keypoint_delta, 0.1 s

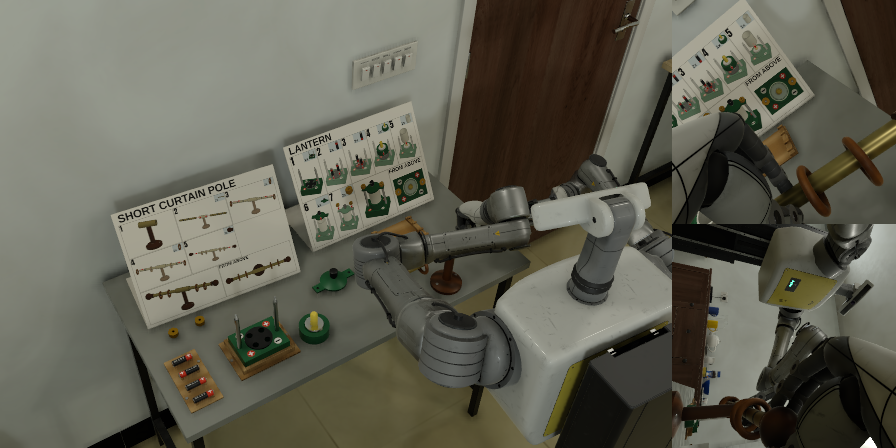R 506 1313 1430, -97 22 -14, 0 -53 -85, 34, tips 14 22 134, 26 71 135, 7 74 135, -11 44 71. L 366 1306 1350, 0 100 0, 53 0 -85, 4, tips 16 -36 134, 17 -64 136, 7 -49 68, -11 -47 60. Base. Camera 1441, 1 68 73, 100 -1 0

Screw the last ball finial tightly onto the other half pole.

R491480514524538448511535495t501516497i499494499m500493498r500500498 L499500500497500503501500495t506467486i506532485m500500500r500501500 B500500500
